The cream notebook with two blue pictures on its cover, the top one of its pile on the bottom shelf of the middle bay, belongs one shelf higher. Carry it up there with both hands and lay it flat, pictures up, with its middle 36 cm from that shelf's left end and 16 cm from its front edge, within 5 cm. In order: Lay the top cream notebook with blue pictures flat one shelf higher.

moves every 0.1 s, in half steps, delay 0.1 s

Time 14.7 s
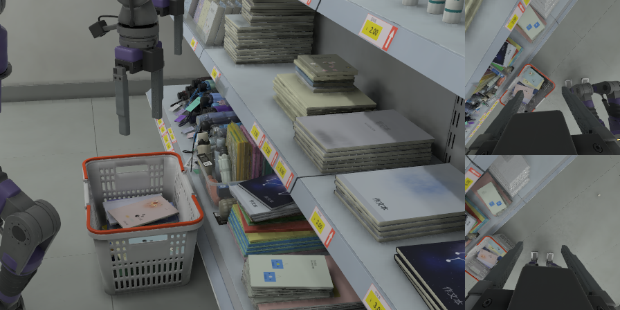C526 R462607493500600500449500414080e363516508 L463606595500600500449500414080e373495590

hold
R500504500 L500504500
R500514500e500514500 L500514500e500514500
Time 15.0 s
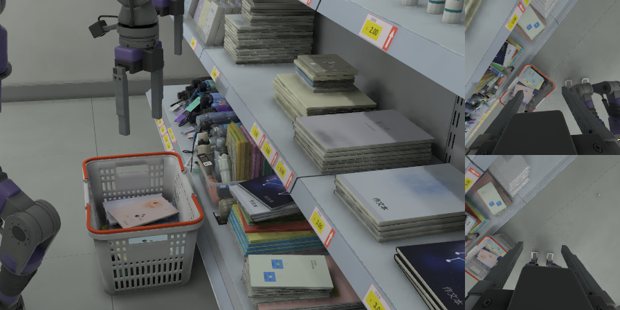C526 R462607493500600500449500414080e363516508 L463606595500600500449500414080e373495590

R500530500e500530500 L500528500e499530499
R500542500e501542499 L500540500e500542497
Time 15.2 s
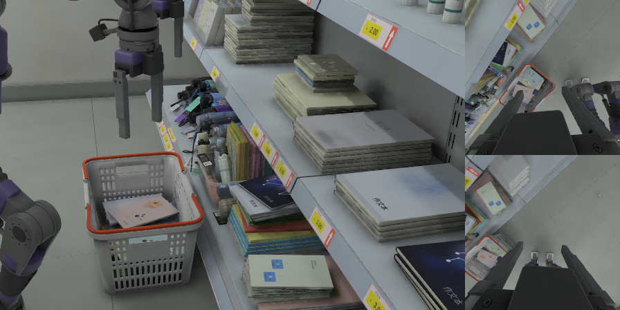C526 R462611493500600500449500414080e363519508 L463610595500600500449500414080e373498590

R500548500e501546499 L500548500e503544497
R500554500e504546498 L501554499e507546495
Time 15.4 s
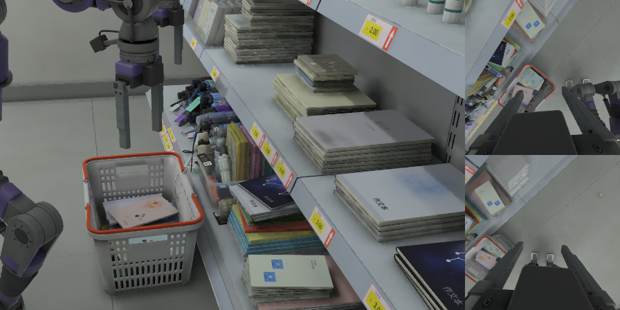C526 R462615493500600500449500414080e363521508 L463614595500600500449500414080e373501590

R500552500e503546497 L501552499e507546495
R500544500e503544497 L500546500e501546496
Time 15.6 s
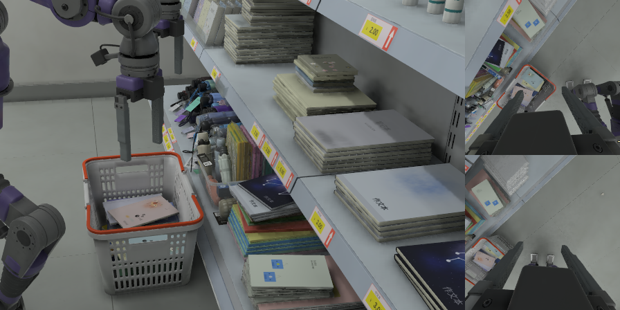C526 R462621493500600500449500414080e364527508 L463620595500600500449500414080e374506589

R500542500e503544497 L500544500e500546494
R501542499e501544496 L500542500e500546494
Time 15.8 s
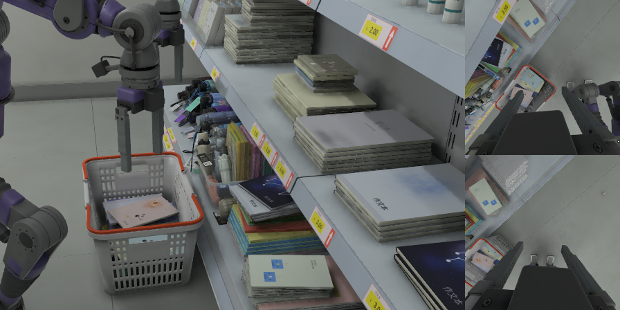C526 R462626493500600500449500414080e364532507 L463625595500600500449500414080e374511589

R503542500e501544496 L500542500e498546493
R500544500e501542496 L500544500e501546493
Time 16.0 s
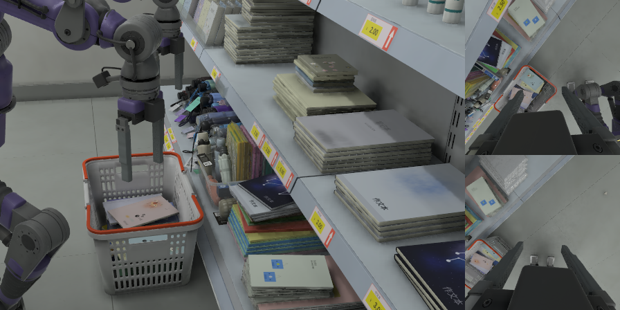C526 R462631493500600500449500414080e364537507 L463630595500600500449500414080e374517588

R500542500e501540496 L501542501e501544493
R500538500e501536496 L500538500e498540493
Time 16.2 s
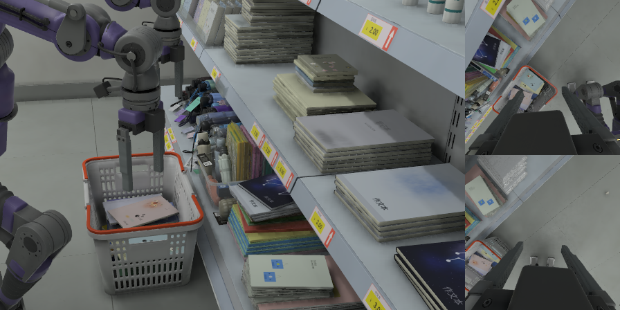C526 R462637493500600500449500414080e364544506 L463636595500600500449500414080e373524587

R500534500e500534497 L500536500e497538494
R499530501e497530497 L500530500e497536494
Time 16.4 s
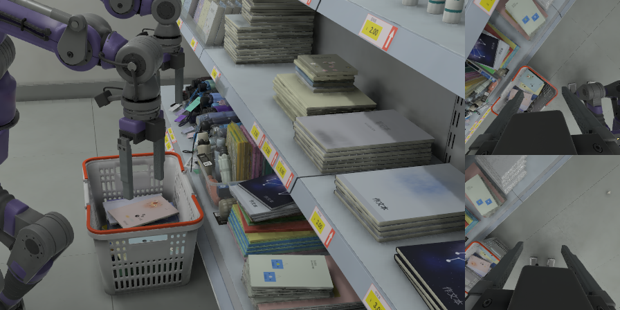C526 R462640493500600500449500414080e364547506 L463640595500600500449500414080e373528586

R499520501e499522499 L499518501e496526496
hold
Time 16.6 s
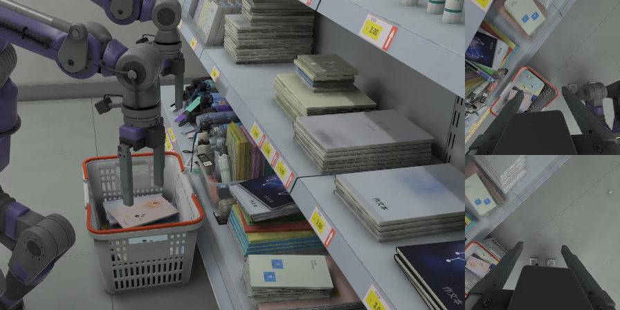C526 R462643493500600500449500414080e364549506 L463642595500600500449500414080e373530586

L500502500
L500502500
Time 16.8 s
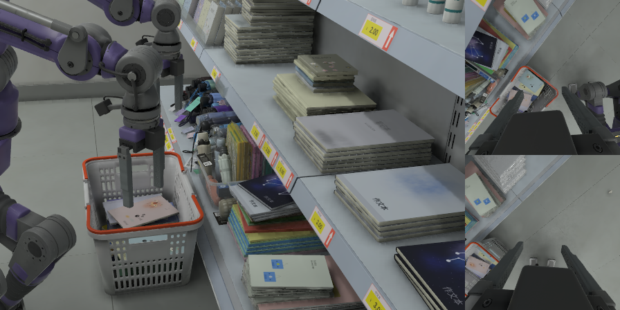C526 R462643493500600500449500414080e363550506 L463642595500600500449500414080e372532586

hold
hold
R500504503501500499460 L506508497497496500477
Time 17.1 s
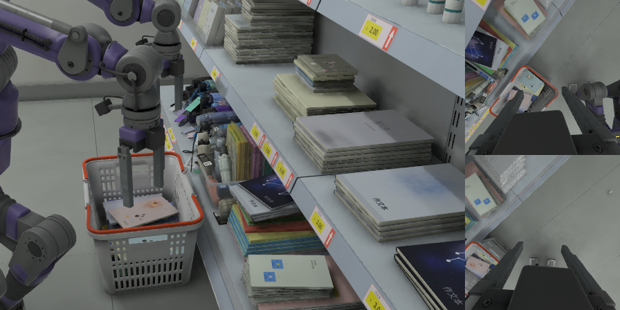C526 R462643493500600500449500414080e363550506 L463642595500600500449500414080e372532586

R503508506503502497460 L514518494493492499500
R508514512504504496460 L524530489489484498500
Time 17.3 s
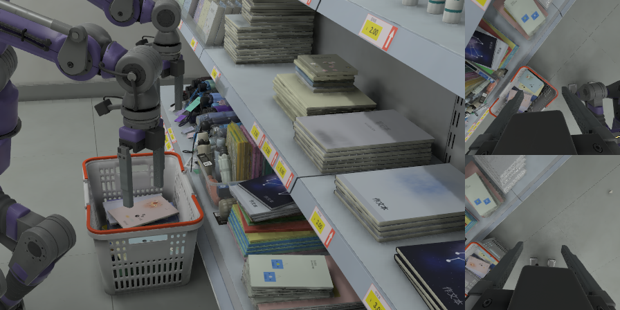C526 R462643494500600500449501414080e363550506 L463643595500600499450499413080e373532586

R511520518507506493460 L533540484484478497500
R514526526509506490474 L539548481480474495500
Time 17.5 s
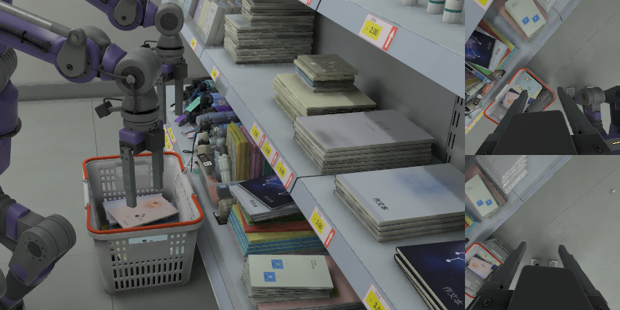C526 R463645495502600502448503415061e363550506 L466646594501600495455496411057e377533586

R517532532511508488500 L540550480480472495500
R520536534512510487500 L542550481480472495500
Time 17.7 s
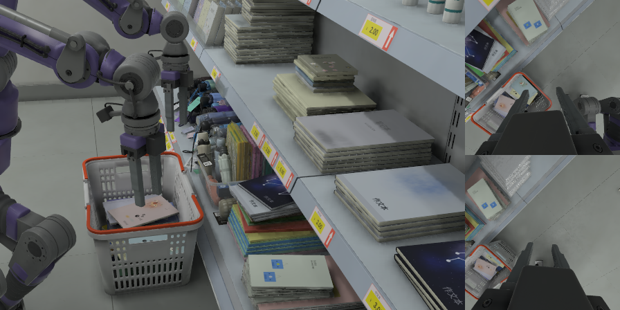C526 R464647497506600505446508416034e363550506 L470651592504599488464490407057e383535587

R520536534515510487500 L542550481478472494500
R519536536515510487500 L542550481478472494500
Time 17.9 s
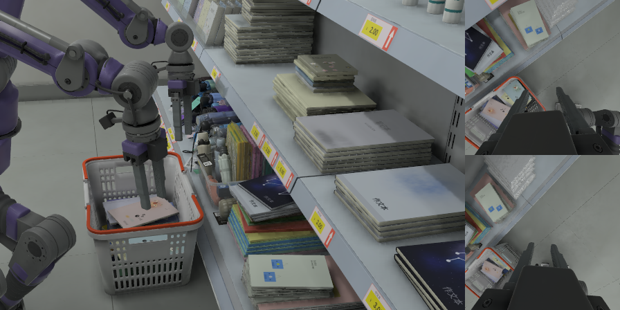C526 R467652502513599510443516420035e364551506 L476658589508598479476482405057e392538588

R520536534513510485500 L543550482479472497500
R520534534513510485500 L543550482479472497500
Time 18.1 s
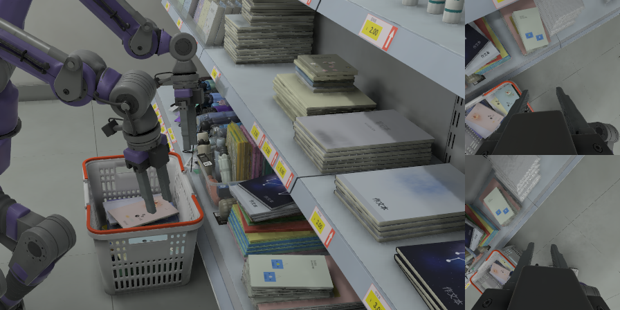C526 R469656506518597515440523423035e365551506 L480664587512595473486474404057e398542589

R520534534513510485500 L542550481480472495500
R519536536515508487500 L543550482480472495500
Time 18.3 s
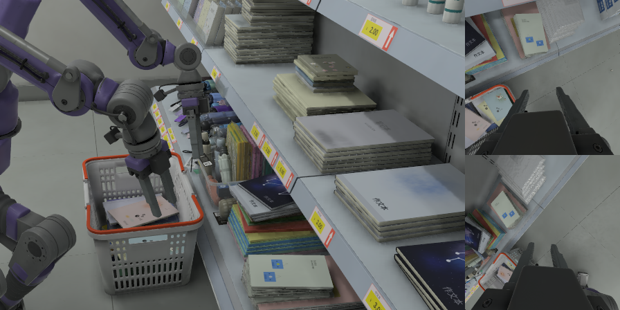C526 R471659509523596518439529426035e365552506 L484668585515593468494468405057e401543590

R519536536515508487500 L543550482478472494500
R519534533512510487500 L543548482478472494500
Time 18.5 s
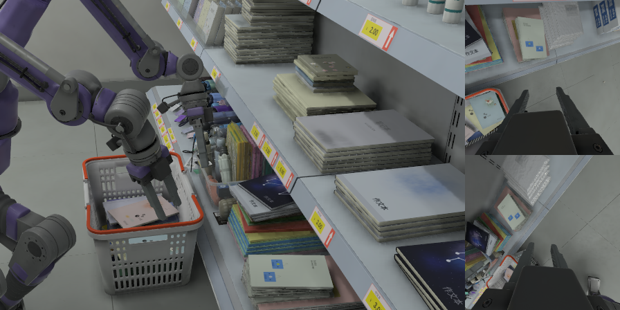C526 R473663513529593522439536430035e367553506 L489673583521590463503461408057e407548591

R519532533512510487500 L543548482480472495500
R520534534513510485500 L545548484480472495500
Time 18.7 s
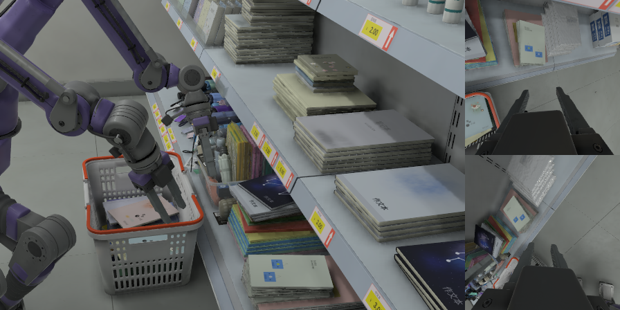C526 R475667517534590526438542434035e368554507 L494679581527586458512453412057e413552592

R521536533513510485500 L545548484480472495500
R520534532515510487500 L543548485480472495500
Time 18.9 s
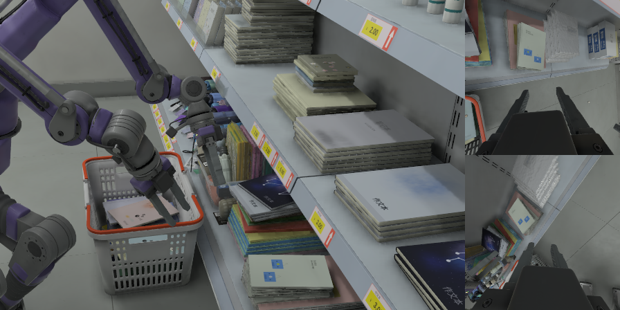C526 R478672521542586529438551440035e372558507 L500686579535582454522445420057e421561593

R519534533515510487500 L543550485479472497500
R519534533512510487500 L543550485479472497500
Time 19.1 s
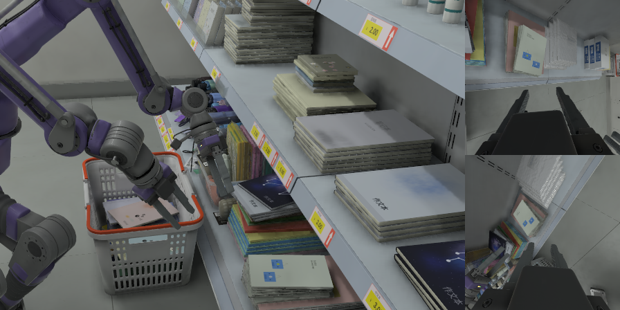C526 R480675524546583532439556444035e373559507 L503690578540578452528440425057e423564593

R519534533512508487500 L545548484480472495500
R519534533513508485500 L547550484480472495500
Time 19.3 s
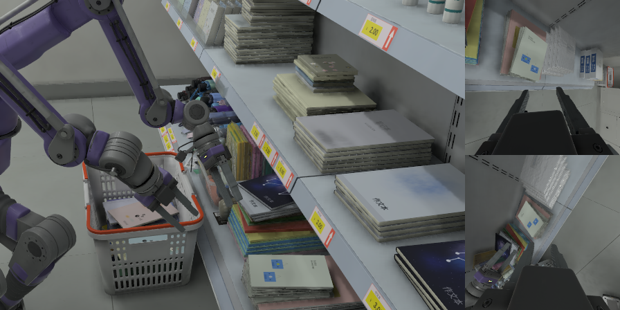C526 R482678528552579534440561449035e376562508 L508695576546574450535434434057e428571594

R519534533513510485500 L553552483480472495500
R519532533514510488500 L560554481481474494500
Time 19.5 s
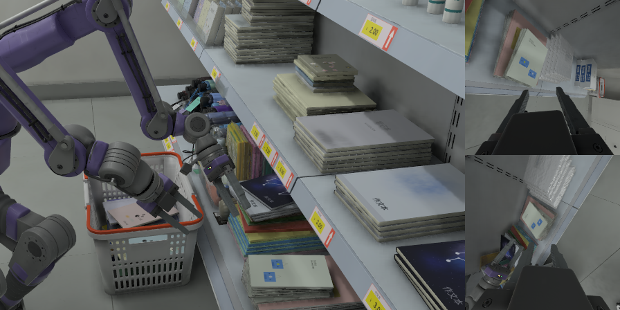C526 R484682531557574536442567454035e378566508 L513701574553569450540428443057e432578593

R519532533514510488500 L564556480483476495500
R519532533512510487500 L565552478486480498500
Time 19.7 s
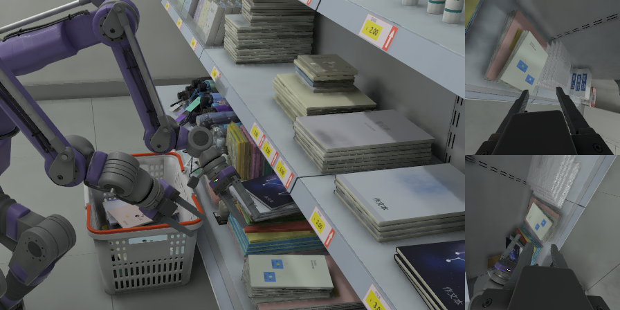C526 R486686535562569537443572460035e381570509 L520707572559564451544423453057e435587592

R517530532512508487500 L565546478490486499500
R514526523511506488500 L563542481494490497500
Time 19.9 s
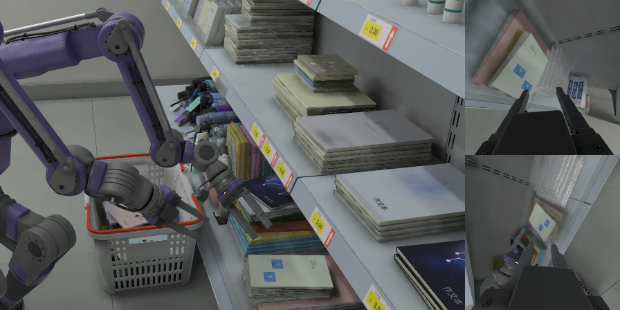C526 R488689539567564538446577466035e384575511 L527713569563561452547421461057e438595591

R511520518508506491500 L563538481497494497500
R509514514505504494500 L560534481
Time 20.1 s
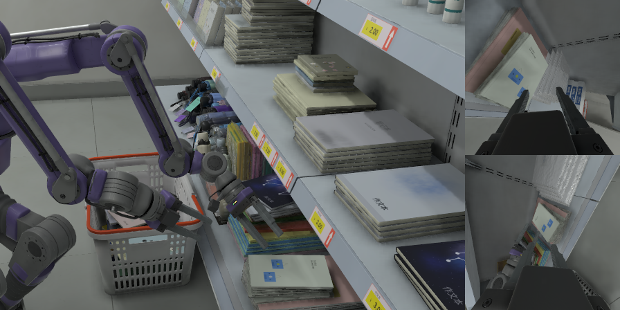C526 R490692541571559539449581470035e387579512 L534717567566559453548419465057e439602590

R505508510503502497500 L553528483
L539520487
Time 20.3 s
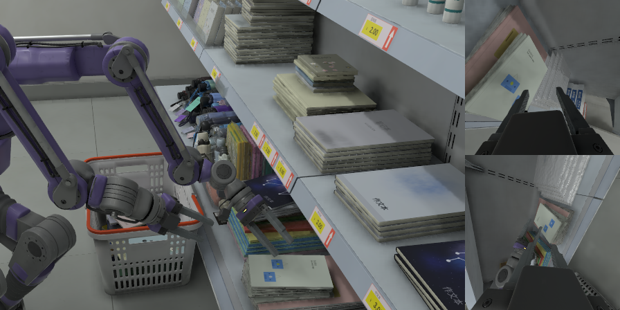C526 R491694543573556539450583473035e388582513 L541721565566559453548419466057e440609590

L524512492
hold
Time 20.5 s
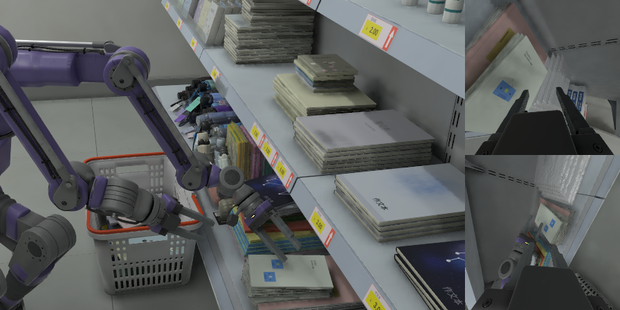C526 R491694544573556538451583474035e388582513 L546724564566559453548419466057e440614590

L503502500
hold
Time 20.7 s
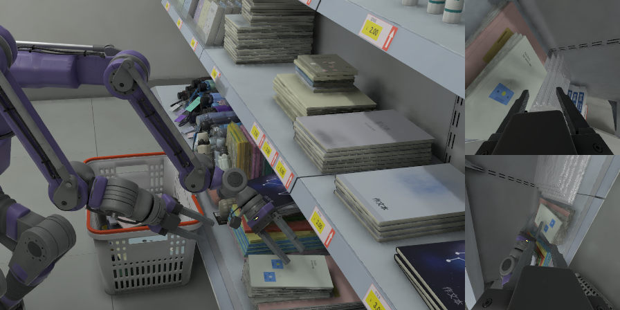C526 R491694544573556538451583474035e388582513 L547724563566559453548419466057e440615589

hold
L501504501
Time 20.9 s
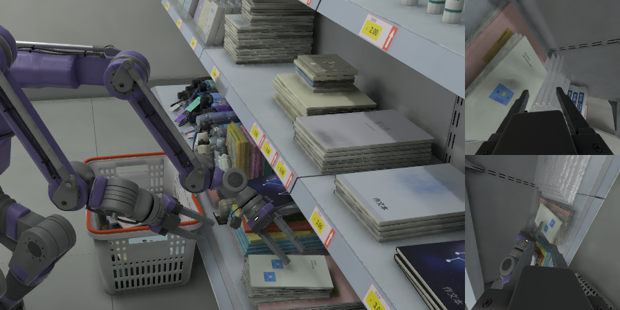C526 R491694543573556538451583474035e388582513 L547725563566558453548419466057e440615590

L500512503
L502522504
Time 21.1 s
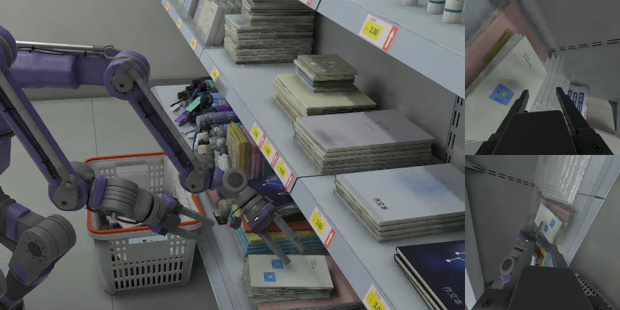C526 R491694543573556538451583474035e388582513 L547725563566558453548419466057e440616590

L502528504
L503524503497498500500
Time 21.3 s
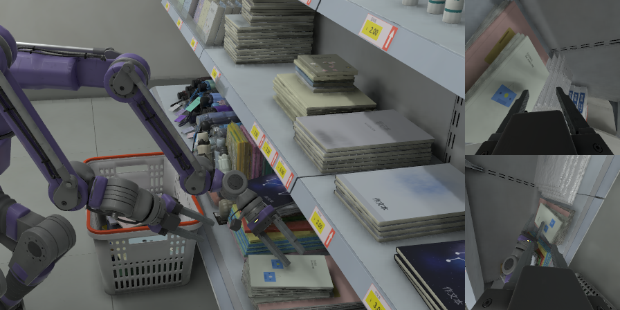C526 R491694543573556538451583474035e388582513 L547727564566558453548419466057e440618590

L499516501
L492510500500500500500
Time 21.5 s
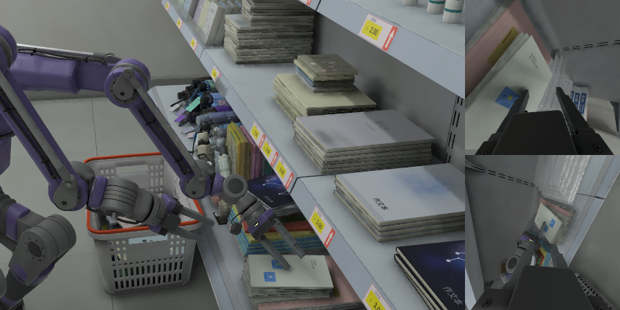C526 R491694543573556538451583474035e388582513 L548730564567558453548419467056e440621590

L479510500
L464508497
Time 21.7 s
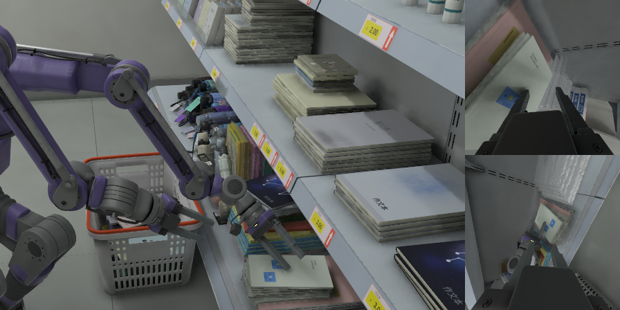C526 R491694543573556538451583474035e388582513 L547730564567557453547418468054e440621590

L455508497
L450508495
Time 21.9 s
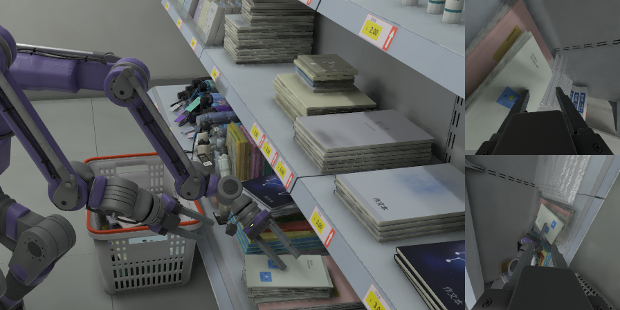C526 R491694543573556538451583474035e388582513 L544730564567557453547418467055e440620590

L450508495
L460508496
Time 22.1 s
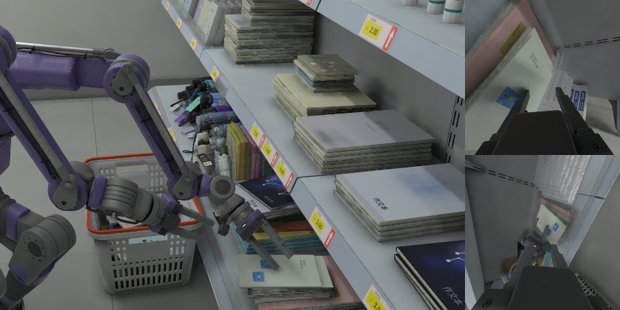C526 R491694543573556538451583474035e388582513 L539730564567557453547418467055e440617589

L470506497
L483496498
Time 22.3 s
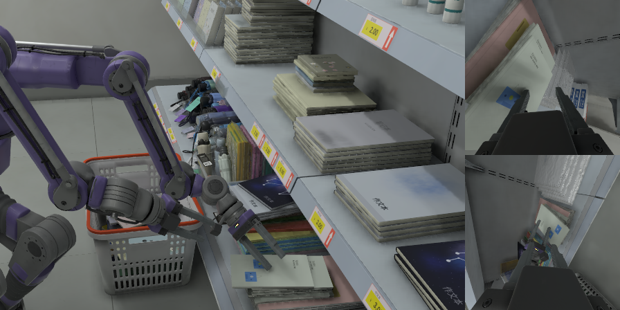C526 R491694543573556538451583474035e388582513 L534730564568557453547418467055e440615589

L490482499502502504500
L485464508502504504500
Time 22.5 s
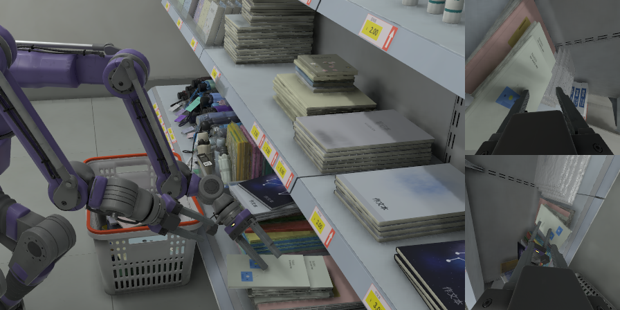C526 R491694543573556538451583474035e388582513 L533730564567557453547418467057e440614589

R500500500 L473452518501506501500
L452468535500510500500
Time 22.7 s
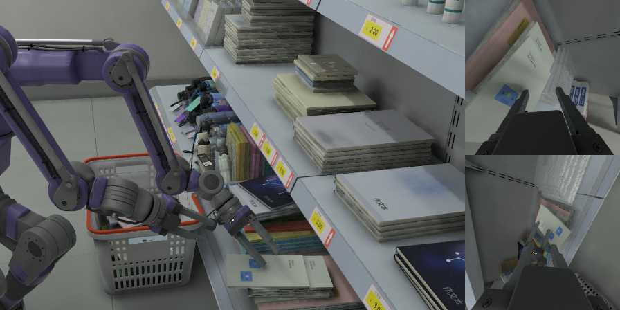C526 R491694543573556538451583474035e388582513 L531726564566559453548419466057e440609589

L433492547500512500500
L425504553500514500500
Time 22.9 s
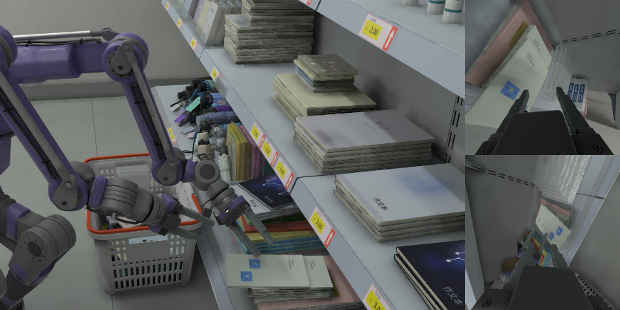C526 R491694544573556539451583474035e388582513 L526722568564559451547419464057e439604591

L422506553500516500500
L425512550499516501500
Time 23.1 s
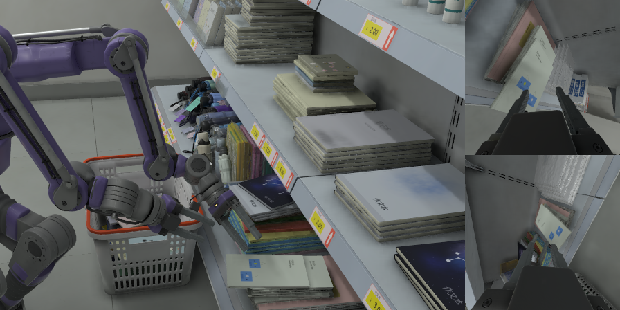C526 R491694543573556538451583474035e388582513 L516722575561559447544419461057e439603598

L431520546499514501500
L455538532
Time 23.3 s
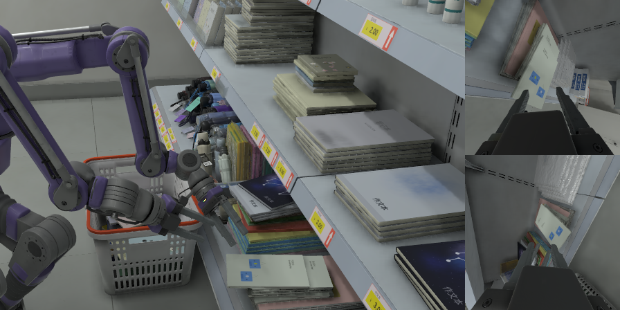C526 R491694543573556538451583474035e388582513 L509723580558559444543419460057e439604600

L479552514500504500500
L493546505
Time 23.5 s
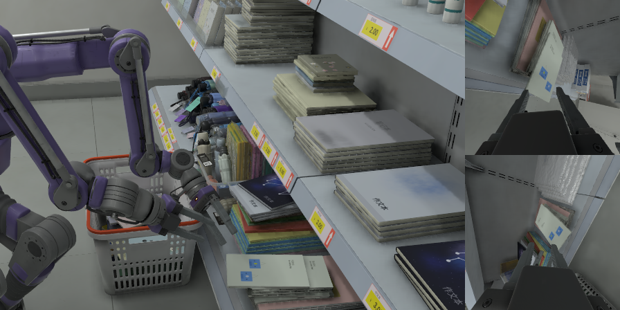C526 R491694543573556538451583474035e388582513 L504727583557559442541419459057e440608604

L499532501
L500516500
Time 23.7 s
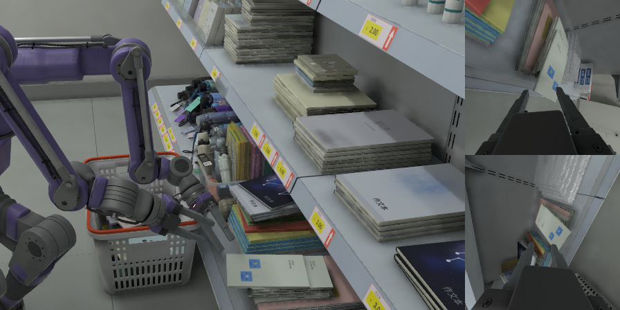C526 R491694543573556538450583474035e388582513 L503732584556558441541419458057e440613605

hold
hold
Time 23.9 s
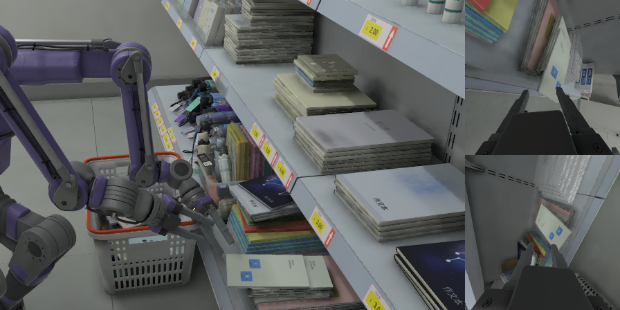C526 R491694544573556538450583474035e388582513 L503734584556558441541419458057e440615605

L504504496
L509508490
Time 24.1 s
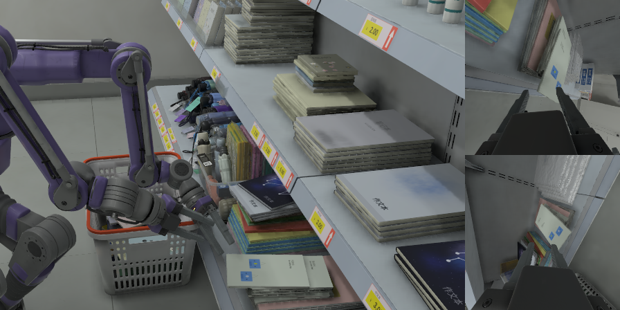C526 R491694543573556538451583474035e388582513 L503735584556559442541419458057e440615605

L516512482500502500500
L521516476
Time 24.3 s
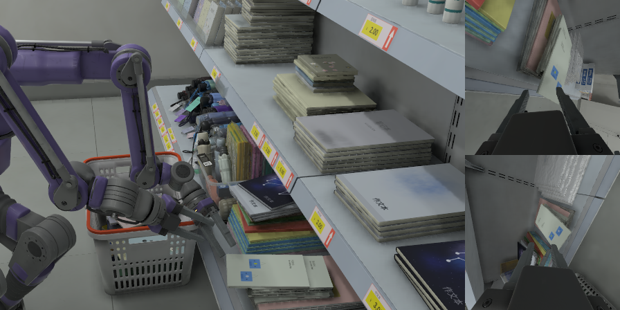C526 R491694543573556538451583474035e388582513 L504736583556559441541419458057e440616604

L524520473
L524520476
